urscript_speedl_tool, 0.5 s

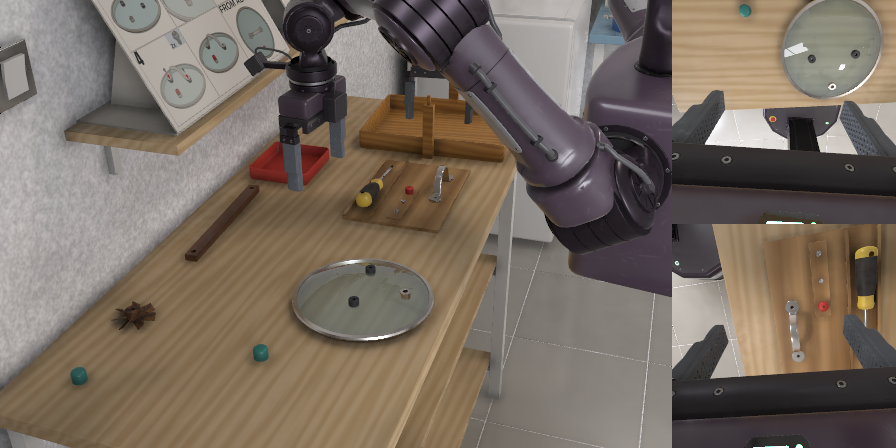R 177 633 1539, -6 96 -26, -91 5 41, 110. L -48 519 1090, 0 100 0, 49 0 87, 110. Base. Camera 830, -2 49 87, 100 4 0

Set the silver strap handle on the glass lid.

speedl(in_tool([-0.095, 0.011, -0.073, -0.07, -0.38, -0.09]), a=5) # right
rq_move(0) # right
speedl(in_tool([0.000, 0.000, 0.000, 0.00, 0.00, 0.00]), a=5) # left
rq_move(0) # left
set_base([0.000, 0.000, 0.000])
